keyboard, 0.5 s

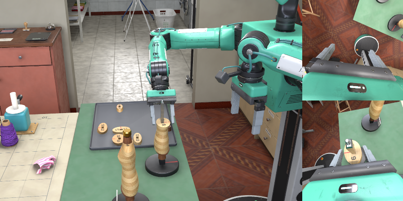R 40 680 1214, 7 77 -64, -99 -1 -11, 63. L 256 487 879, 0 100 0, -26 0 97, 110. Base. Camera 1714, 0 44 90, 100 1 0

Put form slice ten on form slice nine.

R> a24 r19 w62 e9 z25 L> w1
